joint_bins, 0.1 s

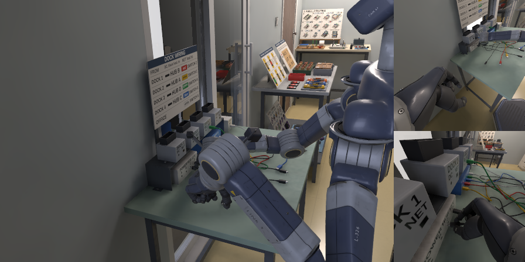R joints 8 49 -47 51 -15 -84 134, 683 -221 36, 56 -1 -83, -2 -100 0, 1, tips 13 34 125, 20 54 127, 6 45 62, -10 43 55, -22 42 50. L joints 84 62 -48 109 99 -101 3, 363 302 273, -16 -34 -93, -91 42 0, 14, tips 15 -26 124, 16 -68 126, 6 -43 74, -10 -41 66, -21 -39 59. Torso joints 552. Base. Camera 119 891 714, 41 -83 -38, -90 -42 -6

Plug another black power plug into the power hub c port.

129 127 128 130 128 127 128 0 129 131 126 129 125 126 128 128 128 128 128 128 128 128 128 128 128 128 128 128 128 128 38 128 128 128 128 128 128 128 128 128 128 128 128 128 128 128 128 128 128 128
